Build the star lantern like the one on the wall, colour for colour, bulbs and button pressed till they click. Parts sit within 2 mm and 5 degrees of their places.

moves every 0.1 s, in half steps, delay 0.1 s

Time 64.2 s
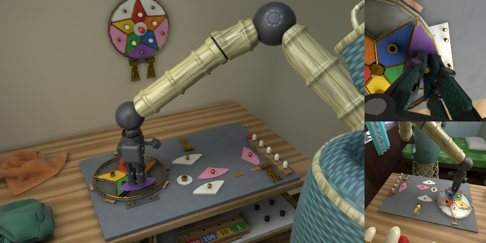C530 R453695502500600500490500401007e556574511

R500508500
R500518500
R500522500
R500520500
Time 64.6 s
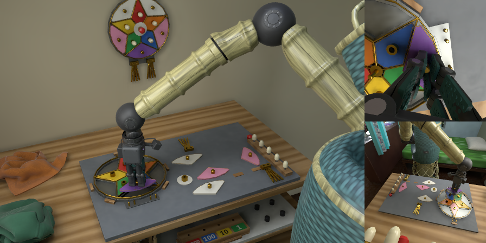C530 R453696502500600500490500401007e555575511

R500518500
R500516500
R500512502
R500510500
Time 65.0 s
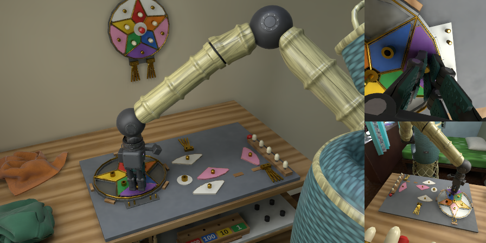C530 R453701502500600500490500401007e554577511

R500508500
R500508500
hold
hold
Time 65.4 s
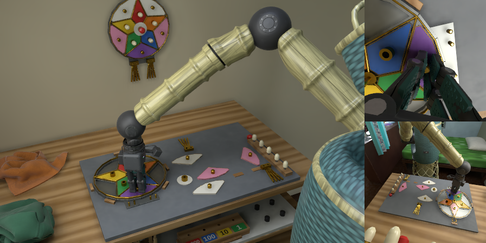C530 R453702502500600500490500401007e553578511

R500504500500500500514
hold
hold
hold
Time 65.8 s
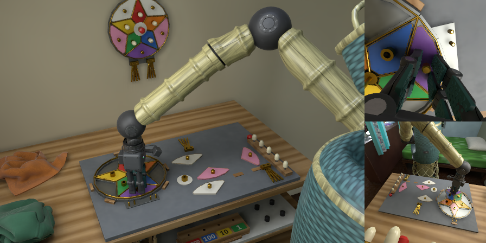C530 R453702503500600501490500401020e553578512

hold
hold
R500488498
R503470497498500500518
R518456500
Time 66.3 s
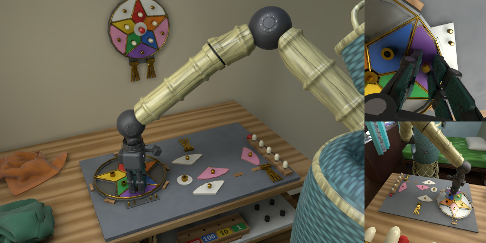C530 R453701503500600500490500401021e553577511

R542456502500502500500e543464508
R567468507e557458513
R586480508500504498500e567454513
R598488507500506498500e571454512
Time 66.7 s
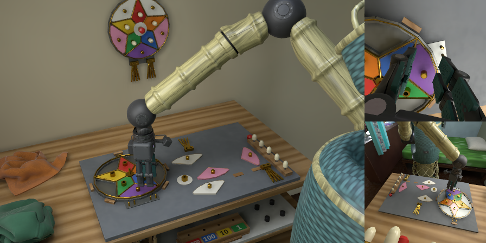C530 R463693504499600500489500401039e562570513

R601492509500506500500e572456510
R601496509500506500500e572458508
R603500508500508498500e571462506
R601502509500508498500e567466507
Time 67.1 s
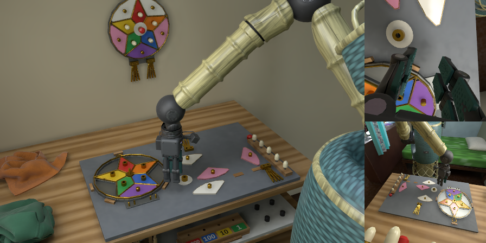C530 R485692506499600500484500401039e578560515

R596504508500506498500e565470505
R588506508500504498500e556476503
R575510505e548484503
R554512504500502498500
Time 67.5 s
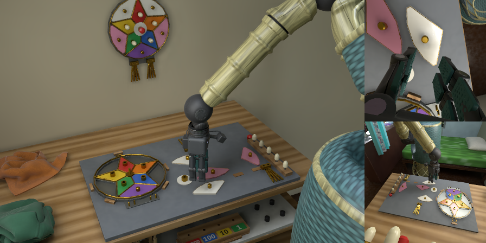C530 R505693508499600500480500402039e592553516

R538516503
R519512502
hold
hold
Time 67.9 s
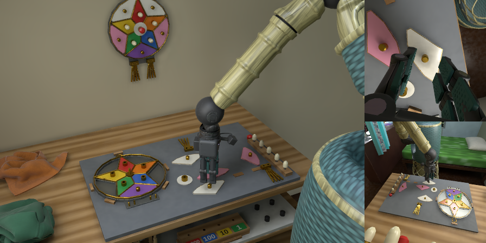C530 R512695508500600500479500402039e596552516

hold
R500510500
R500520500
R500526500
R500530500
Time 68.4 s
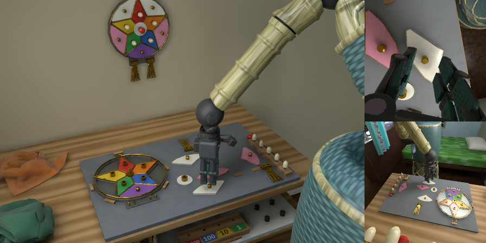C530 R512697508500600500479500402039e595553516

R500530500
R500526500
R500516500
R500510500
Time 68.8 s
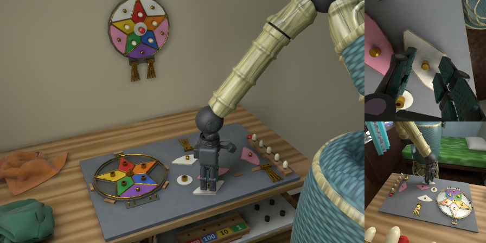C530 R512704508500600500479500402039e590555517

hold
R500502500
R500500498500500500460
hold
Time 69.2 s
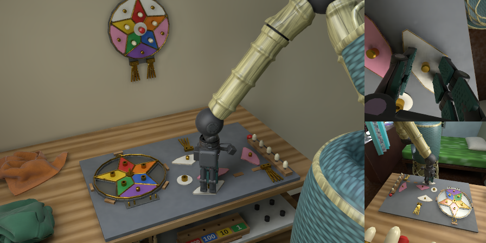C530 R512705508500600500479500402039e589555517

R500500500
hold
hold
hold
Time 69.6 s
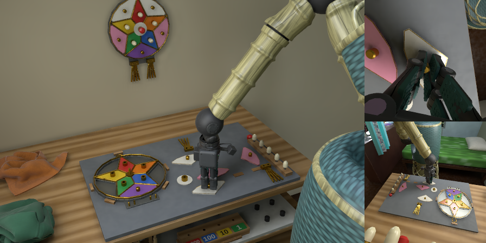C530 R512705508500600500479500402007e589555517

R496482501
R490462502e523492503
R469452509500496500500e519498510
R444454517500492500500e503508514
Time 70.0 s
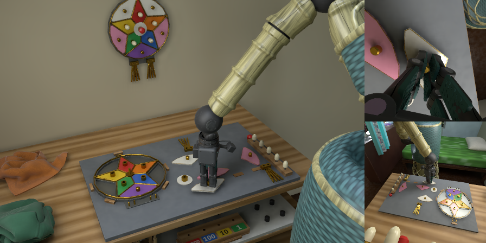C530 R511701509500600500479500402007e592554517

R420462527500488500500e482524519
R405472531500484500500e464534521
R395480535500482502500e450544522
R393488536500480502500e445550521
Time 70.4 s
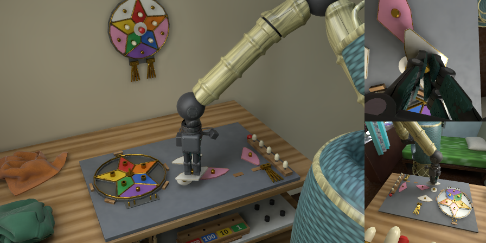C530 R493692515501600500489500401007e585561522

R391492536500476502500e441556520
R391496536500476502500e436558517
R393498536500476502500e433560512
R393502536502476501500e432564508
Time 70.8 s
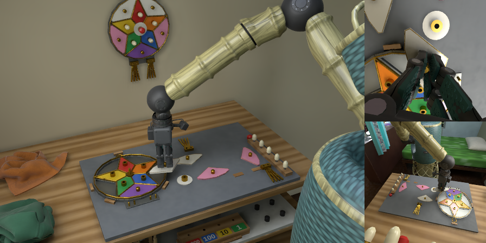C530 R472690521501600499504499400007e576571525

R391504536502476501500
R391504536500476502500
R393504536501478504500
R395506535503482503500
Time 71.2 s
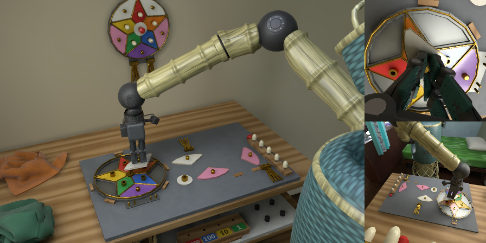C530 R449691529501600499522499402007e560586526

R403508533502486501500
R416512528502488501500e433576479
R435516522502492501500
R455516517
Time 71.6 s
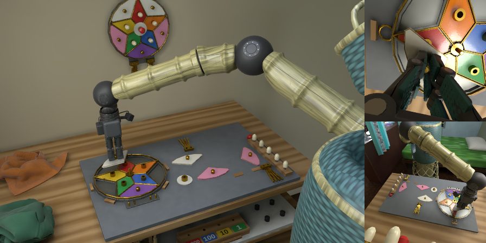C530 R429692535501600499533499406007e544602521

R475510508500498502500
hold
hold
hold
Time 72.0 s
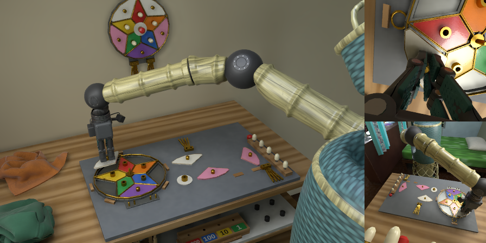C530 R422694537500600500535500406007e539610519

R500508498
R500516498500498500500
R501522498500496500500
R501522498
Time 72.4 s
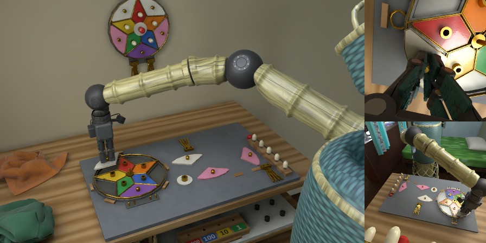C530 R422696537500600500536500407007e538610519

R500518498
R500514500
R500512500
R500510500
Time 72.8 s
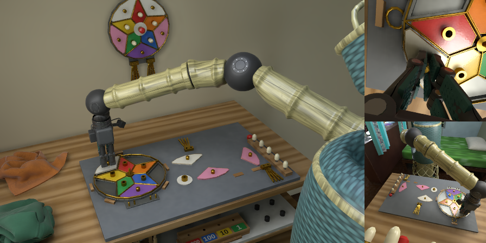C530 R422700537500600500537500407007e538612519

R500512500
R498512500
R500506500
hold
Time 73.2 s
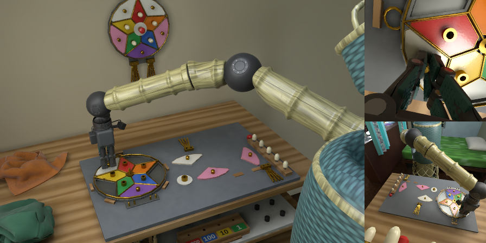C530 R423702537500600500537500407007e538613520

hold
R500506500500500500514
hold
hold
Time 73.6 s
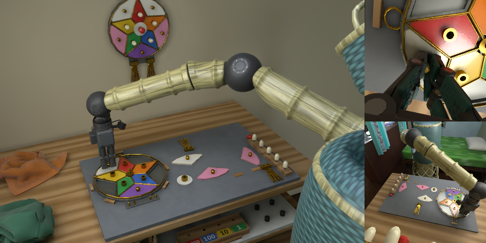C530 R423702537500600500537500407010e538612520

hold
hold
hold
R500488500
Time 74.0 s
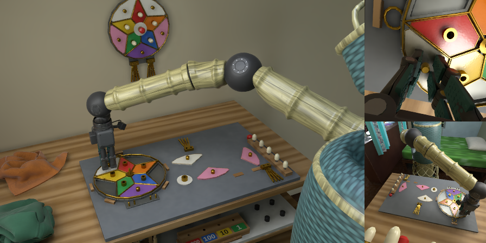C530 R423702537500600500537500407020e538612520

R502470500500500500518
R521458503
R545456508e543452525
R571468514500502500500e565442538
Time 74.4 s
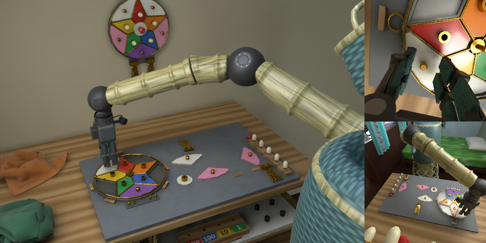C530 R426696537499600500537500407040e540608520

R590480516500504498500e578438543
R600488515500506498500e584438542
R603492517500508500500e585442537
R603496519500508500500e586448533
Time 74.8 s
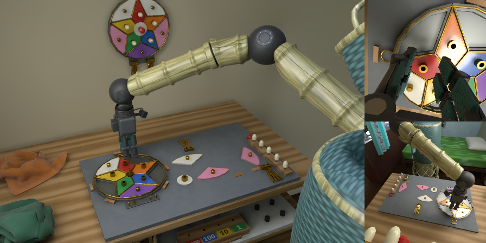C530 R445692541500600501534501406040e556595529

R603496519498506499500e584456532
R603498519498506499500e583458528
R603500519500508498500e582462524
R603502519500508498500e581466522
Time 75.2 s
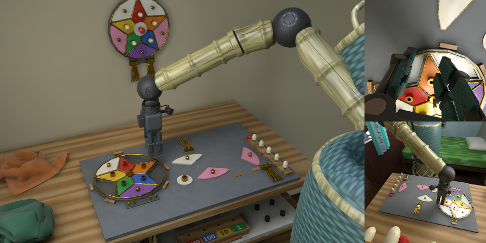C530 R467692545499600500529500404040e574584535

R599504518500506498500e579472520
R588506516500504498500
R575510513500504498500
R558514511
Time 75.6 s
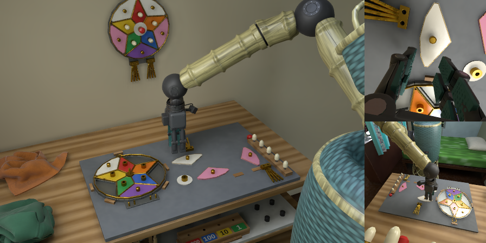C530 R487693549499600500524501403040e591578540

R541516507
R519510504
hold
R500500500
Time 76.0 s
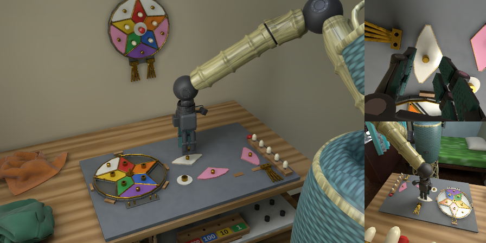C530 R494695551500600500524500403040e598576541

hold
hold
hold
R500508498
R500518498
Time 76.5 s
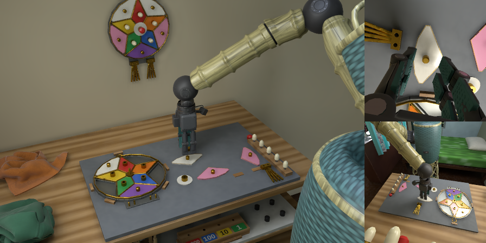C530 R494695551500600500524500403040e598576541

R500528500
R500530500e494516510
R500530498
R500526498
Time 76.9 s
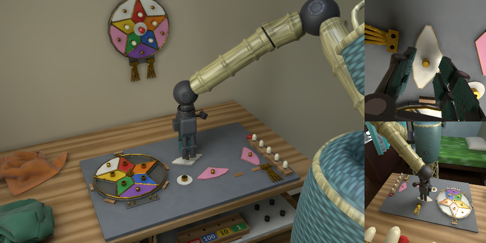C530 R494700551500600500524500403040e596579542

R500518500
R500510500
hold
hold
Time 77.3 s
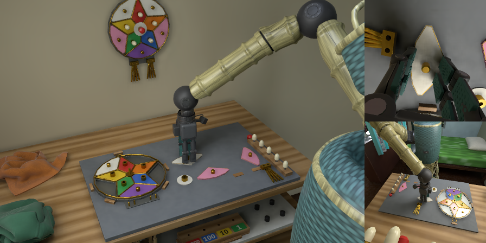C530 R494705551500600500524500403040e595580543

R500500498500500500460
hold
hold
hold
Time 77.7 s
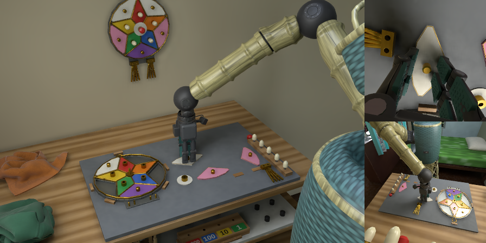C530 R494705550500600500524500403024e595581543

hold
hold
hold
hold
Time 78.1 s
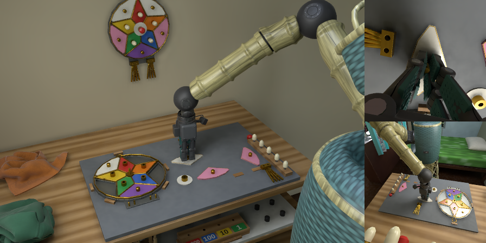C530 R494705550500600500524500403007e595581543

R498482500
R494462499500502500500
R479448499500508500500
R460446497500514500500e482486484
